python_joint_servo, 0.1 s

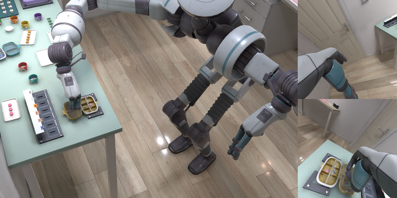R joints 120 58 -87 107 103 -53 -28, 723 -172 839, 2 3 -100, 33 94 4, 0, tips 24 46 133, 27 68 135, 9 54 90. L joints -10 71 92 132 94 -98 24, 421 512 1088, 0 0 -100, -100 0 0, 119, tips 21 14 152, 30 -130 154, 6 -130 154. Torso joints 286. Base. Camera 1146 823 2066, -44 -50 -74, -79 62 4
right.servo_j([2.095, 1.019, -1.514, 1.862, 1.801, -0.930, -0.492])
right.gripper.move(0.000)
right.move_thumb(0.024, 0.046, 0.133)
right.move_index(0.027, 0.068, 0.135)
right.move_middle(0.009, 0.054, 0.090)
left.servo_j([-0.181, 1.244, 1.607, 2.308, 1.644, -1.704, 0.416])
left.gripper.move(0.119)
left.move_thumb(0.021, 0.014, 0.152)
left.move_index(0.030, -0.130, 0.154)
left.move_middle(0.006, -0.130, 0.154)
torso.move(0.286)
base.move(0.000, 0.000, 0.000)

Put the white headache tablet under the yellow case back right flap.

right.servo_j([2.075, 1.096, -1.502, 1.934, 1.808, -0.936, -0.501])
right.move_middle(0.009, 0.054, 0.089)
left.servo_j([-0.182, 1.245, 1.606, 2.307, 1.642, -1.704, 0.415])
